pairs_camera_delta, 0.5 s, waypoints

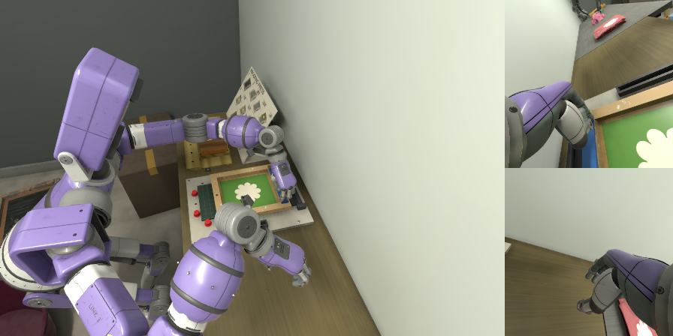R 76 245 646, 0 70 71, 98 14 -13, 46, tips 15 17 125, 21 77 126, 4 77 126, -13 77 122. L 101 103 961, 1 71 70, -47 -62 63, 0, tips 21 -44 80, 16 -57 127, 6 -44 74, -10 -40 66. Base. Camera 822, 0 -71 -71

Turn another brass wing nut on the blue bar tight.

R: position x=+0 y=+0 z=+0 grip=+1 thumb thumb_x=+0 thumb_y=-1 thumb_z=+0 index index_x=+0 index_y=-1 index_z=+0 middle middle_x=+0 middle_y=+0 middle_z=+0 ring ring_x=+0 ring_y=-1 ring_z=+0 | L: position x=-3 y=-8 z=+8 rotation rx=+0.1 ry=-0.1 rz=-0.1 thumb thumb_x=+0 thumb_y=+0 thumb_z=+0 index index_x=+2 index_y=+12 index_z=-4 middle middle_x=+0 middle_y=+0 middle_z=+0 ring ring_x=+0 ring_y=+0 ring_z=+0 | base forward=+0 left=+0 turn_left=+0.0
